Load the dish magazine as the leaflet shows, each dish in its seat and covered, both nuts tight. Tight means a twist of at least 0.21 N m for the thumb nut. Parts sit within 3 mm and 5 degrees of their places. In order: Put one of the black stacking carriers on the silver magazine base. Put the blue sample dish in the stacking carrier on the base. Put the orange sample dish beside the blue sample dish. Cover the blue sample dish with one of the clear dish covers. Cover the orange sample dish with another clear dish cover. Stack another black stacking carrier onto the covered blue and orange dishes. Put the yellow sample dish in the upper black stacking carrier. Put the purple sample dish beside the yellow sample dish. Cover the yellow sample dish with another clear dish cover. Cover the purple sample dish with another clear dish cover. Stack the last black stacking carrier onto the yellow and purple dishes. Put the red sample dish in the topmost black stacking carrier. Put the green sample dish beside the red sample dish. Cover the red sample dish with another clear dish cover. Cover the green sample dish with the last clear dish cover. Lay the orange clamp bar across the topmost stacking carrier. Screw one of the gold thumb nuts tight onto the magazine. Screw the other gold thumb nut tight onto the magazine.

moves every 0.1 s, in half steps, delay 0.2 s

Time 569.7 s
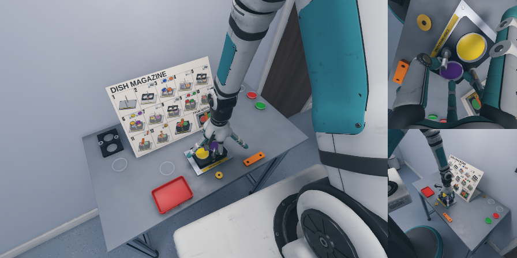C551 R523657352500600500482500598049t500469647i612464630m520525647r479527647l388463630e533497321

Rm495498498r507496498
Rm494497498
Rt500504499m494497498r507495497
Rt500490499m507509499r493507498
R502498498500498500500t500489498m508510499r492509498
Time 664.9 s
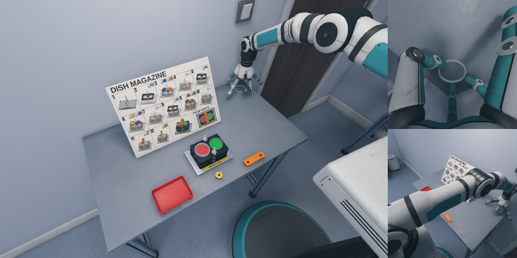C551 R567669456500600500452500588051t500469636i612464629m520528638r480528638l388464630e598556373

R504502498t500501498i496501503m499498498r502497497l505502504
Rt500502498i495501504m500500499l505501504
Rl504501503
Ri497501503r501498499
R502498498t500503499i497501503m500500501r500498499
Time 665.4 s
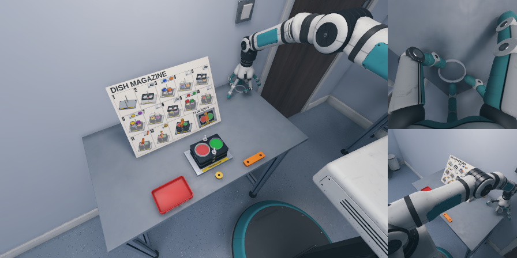C551 R567670456500600500452500588050t500467635i607465634m520527636r481527636l396466637e598556373

Ri496502503
Rm499499500r501496498
Rt500504497r501496497
hold
R502496500
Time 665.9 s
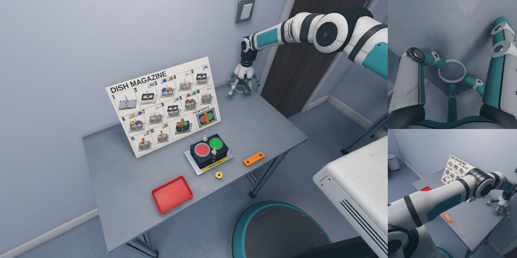C551 R567670456500600500452500588050t500467636i601467638m519527636r481527636l398467638e598556373

hold
R504494498
R504484498
R502472498
R502466500
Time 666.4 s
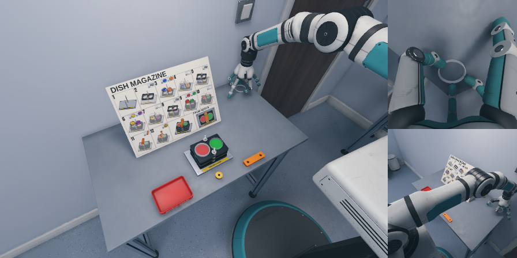C551 R567669456500600500452500588051t500467635i601467638m519527636r480527635l398467638e598556373

R502468498
R502478498
hold
hold
hold
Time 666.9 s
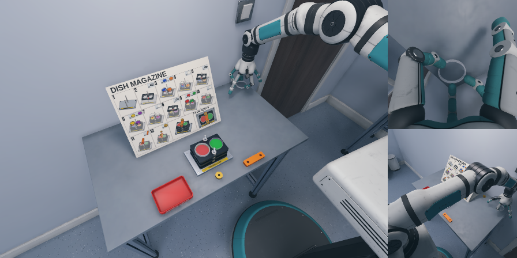C551 R567662456500600500452500588051t500467635i601467638m519527636r480527635l398467638e598549373

Ri503499497m500499499l498500498
hold
Ri504498497
Ri506498496l496499497
Ri506498496l496498496
Ri503499497l496498496
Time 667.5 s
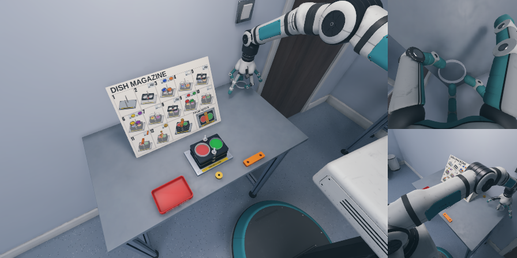C551 R567663456500600500452500588051t500467635i605466635m519527635r480527635l396467636e598549373

Ri502499498l496498496
hold
hold
R498494484500502500500
R494488464
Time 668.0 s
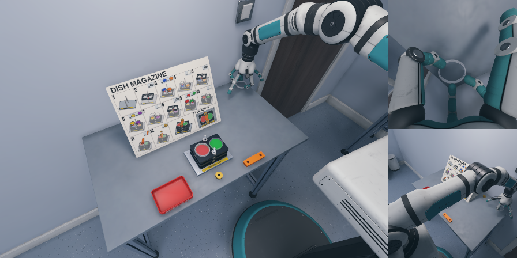C551 R567663456500600500452500588051t500467635i610464631m519527635r480527635l391464631e598549373

R487480441500504500500
R482474420500508500500
R478470404500508500500
R475470396500508500500
R475470394500508500500
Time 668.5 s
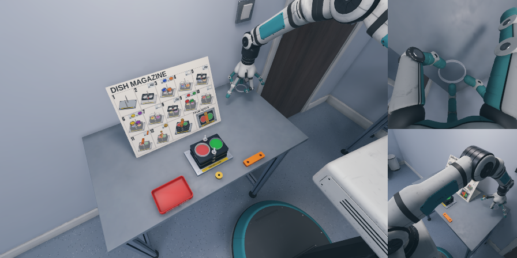C551 R564658442500600500456500590051t500467635i610464631m519527635r480527635l391464631e596535369

R475470394498508500500
R471468395498508500500
R468468397498508500500
R466470399498508500500
R464470400498510500500
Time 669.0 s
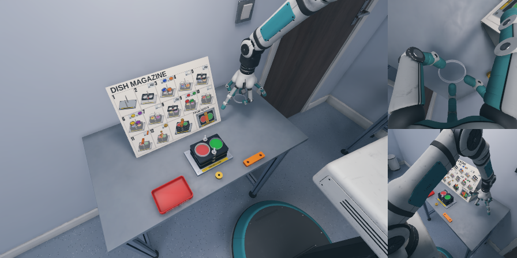C551 R555650413500600501463499593051t500467635i610464631m519527635r480527635l391464631e591513355

R460468400498510500500
R454468403498508502500
R452470405498508502500
R450470405500508500500
R449470407500508500500
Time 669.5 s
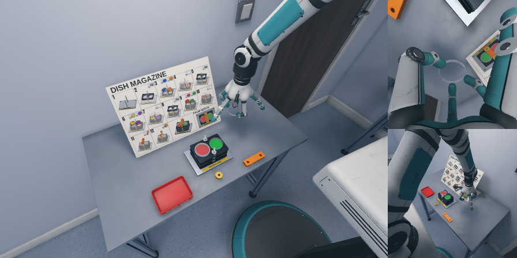C551 R543642385500600500471499596051t500467635i610464631m519527635r480527635l391464631e586499340

R447470408498508500500
R447476408498508500500
R449488411498508500500
R462524432498506500500
R477558458
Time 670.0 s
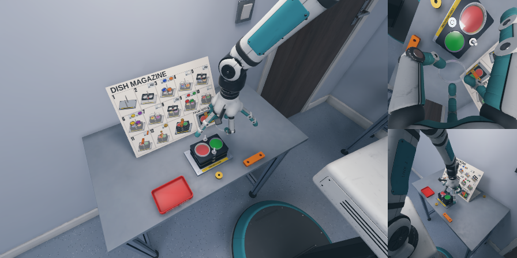C551 R528635360500600501479499598051t500467635i610464631m519527635r480527635l391464631e581493324

R490560483498502502500
R500540496
R504518500500500502500
R504504498
hold
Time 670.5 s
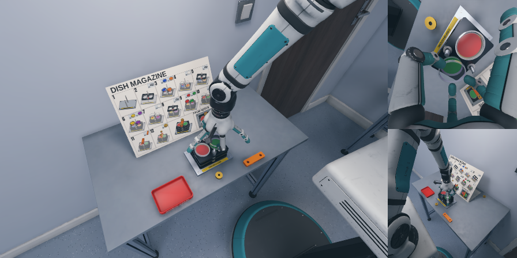C551 R523647352500600500482500598051t500467634i610464631m519527635r480527635l391464631e573499323

hold
R502506500
R502514500
R504514500
R504510500
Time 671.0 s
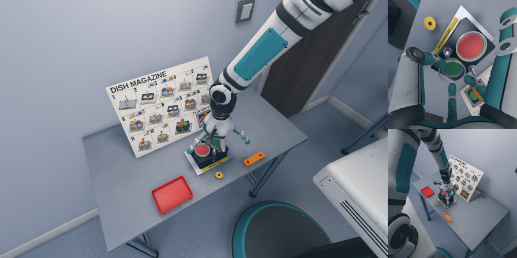C551 R523649352500600500482500598051t500467634i610464631m519527635r480527635l391464631e572500323

R504508500
R502508500
hold
R502500498
hold
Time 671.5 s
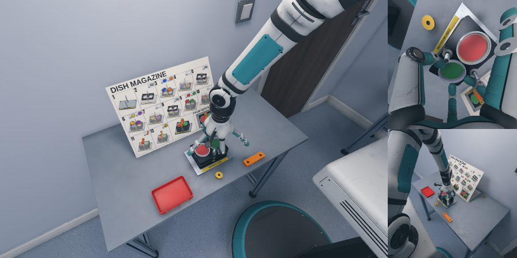C551 R523652352500600500482500598051t500467634i610464631m519527635r480527635l391464631e570502324

hold
Rt500503499i501500498r501497499l498500499
Rt500501500i501500499m500499500r500499500l499500500
R502498500500498500500t500499500i500500501m500500501r500500501l501500500
Rt500499501i500500501m501501501r499501501
Rm501501502r499501502
R504494500t500499501m501502502r499502502
R504486500t500496504i498500501m502503504r498503504
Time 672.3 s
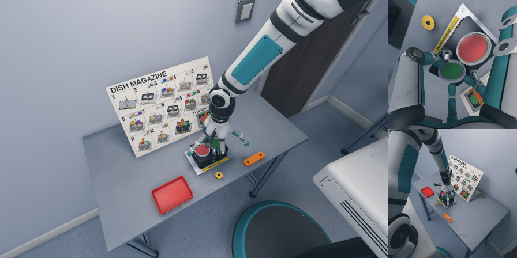C551 R523652352500600500481500598052t500466635i612464630m520527636r480527636l391464631e570502324

R504476500t500496505m502503504r498503504l498500499
R502458498i501500499l499500500
R502444498i505499496m501501502r499501502l496499498
R502448500500502500500
R504462500l497499498
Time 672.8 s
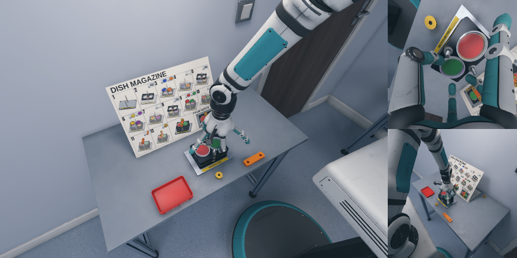C551 R523647352500600500481500598061t500462640i604466636m522531641r477531640l391464631e573499323

R502480500t500499501i504499497
Ri504499496
Ri503499497
Ri503499497
Rt500499500i504499496m501501500r500501500
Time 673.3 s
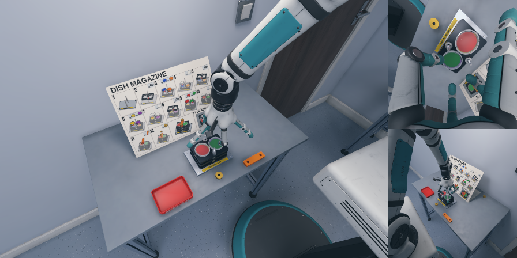C551 R523639352500600500482500598062t500461641i610464632m523532642r477532641l387463629e577494321

Rt500493503m505506503r496506503
Rt500477508m512516507r489515507
Rt500463507m520528507r477532507
Rt500461502m525534502r476533503
Rt500473498r483523499
Rt500485498m511515497r490513497
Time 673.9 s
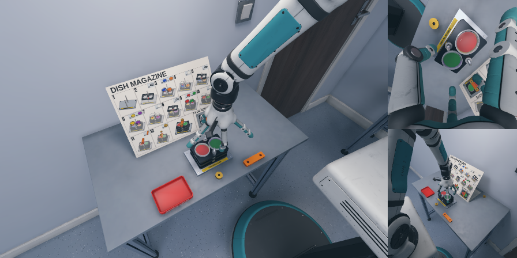C551 R523639352500600500482500598116t500432650i611464631m538552650r461553650l387463629e577494321

Rt500492498
hold
Rt500499499
Rt500503500i502499498m499499500r501499500
R506494497t500507500m497496500r503496500
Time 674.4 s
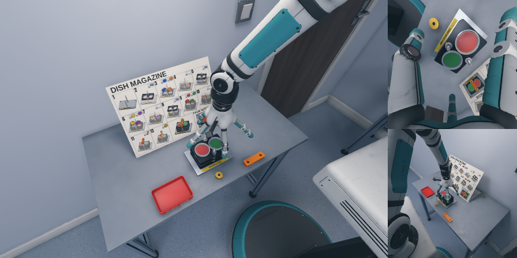C551 R523639352500600500482500598158t500409647i611464631m553572647r447572647l387463629e577494321

R508492497t500509500m495494500r505494500
R514496496500498500500t500510500m494492500r506492500
R522502495500494500500t500510499m494492499r506492499
R528506495500494500500t500508499m494492499r506492499
R534508494500494500500t500506500m494492500r506492500
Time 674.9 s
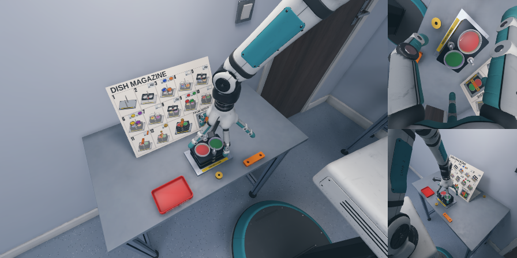C551 R525638351500600500480500598143t500421647i612464630m547564647r453564647l387463629e577493320

R539510493500492500500t500505500m494492500r506492500
R543512491500490500500t500506500m494491500r507491500
R549514490500490500500t500507500m493491500r507491500
R553514490500488500500t500508500m493491500r507491500
R555514489500488500500t500508500m493491500r507491500
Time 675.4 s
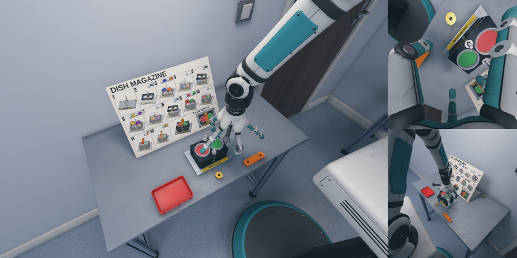C551 R535642349500600500473500596115t500431646i612464630m538552647r463552647l387463629e580492321

R555516489500488500500t500508500m493490500r507490500
R555516489500488500500t500508500m493490500r507490500
R555516489500488500500t500508500m493490500r507490500
R555516487500488500500t500509500m493490500r507490500
R555516487500488500500t500510500m493490500r507490500
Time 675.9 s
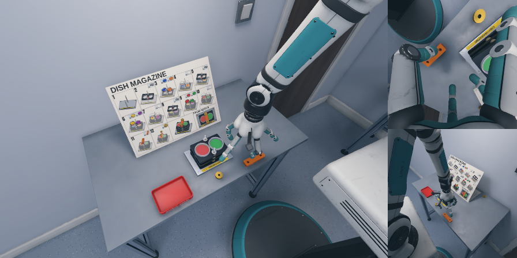C551 R549646347500600500462500592084t500444646i612464630m528538647r473538647l387463629e583490323

R547520490502490500500t500511500m493490500r507490500
R539524493502492500500t500511500m497495500r503495500
R528528495500494500500t500511500m497495500r503495500
R516528496t500511501m497497500r502497500
R510526497t500511500
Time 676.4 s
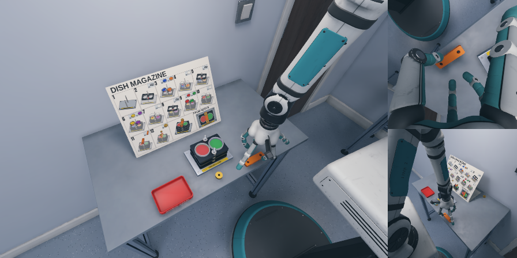C551 R562653344500600500453500588054t500459646i612464630m519526647r481526647l387463629e584491326

R506520499t500502499i500500499m497496499r503496499l501501501
R502514500t500501500i501500499m500499500r501499500l500501500
R502508500t500501500m500499500l499500500
R502504500t500506499i502499498m498497499r502498499l501500501
Rt500501500i503499497m500501500r500501500l500499500
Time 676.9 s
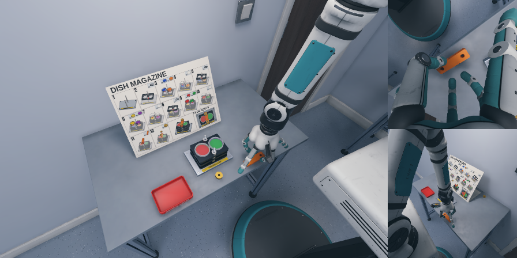C551 R563659344500600500452500588042t500468646i610464632m516522647r484522647l388464629e581496330

Rt500501500m500500499r500500499
Ri503499497m501502500r499501500
R504500498
R504508498
R502520500500502500500i503499497
R502528500
